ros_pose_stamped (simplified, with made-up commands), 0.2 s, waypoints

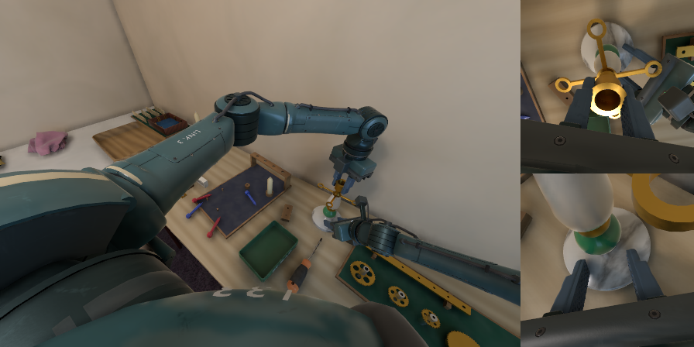R 533 13 33, 49 50 -71, 71 -71 -1, 44. L 555 39 181, 0 0 -100, -54 -84 0, 29. Base. Head 32 42. Camera 98 44 576, 63 40 -67, 54 -84 0
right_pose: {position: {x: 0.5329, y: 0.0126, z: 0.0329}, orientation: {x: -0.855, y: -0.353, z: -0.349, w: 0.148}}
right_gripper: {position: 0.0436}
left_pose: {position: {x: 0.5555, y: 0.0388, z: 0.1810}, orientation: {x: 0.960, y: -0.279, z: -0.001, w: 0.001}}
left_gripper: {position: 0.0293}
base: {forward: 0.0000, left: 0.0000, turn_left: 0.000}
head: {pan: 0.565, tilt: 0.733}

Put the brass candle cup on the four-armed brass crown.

right_pose: {position: {x: 0.5324, y: 0.0123, z: 0.0250}, orientation: {x: -0.856, y: -0.356, z: -0.346, w: 0.147}}
left_pose: {position: {x: 0.5576, y: 0.0397, z: 0.1806}, orientation: {x: 0.961, y: -0.275, z: -0.001, w: 0.000}}
left_gripper: {position: 0.0000}
base: {forward: 0.0004, left: 0.0009, turn_left: 0.000}
head: {pan: 0.559, tilt: 0.732}
